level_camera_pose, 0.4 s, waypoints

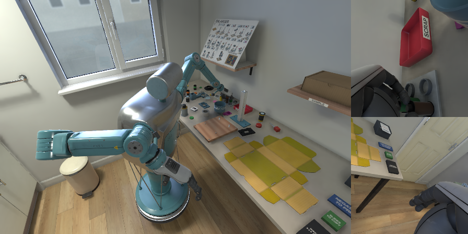R -26 499 310, 0 100 0, 92 0 -38, 96, tips 15 -12 123, 21 106 124, 4 106 125. L 400 744 1297, 17 90 41, -92 0 38, 7, tips 18 -31 106, 18 -62 108, 7 -44 68. Base. Camera 1541, -5 57 82, 100 9 0
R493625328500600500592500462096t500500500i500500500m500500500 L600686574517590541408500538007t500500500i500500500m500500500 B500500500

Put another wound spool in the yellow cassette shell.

L599679576516590540407500538000t501497498i501507497m500500497
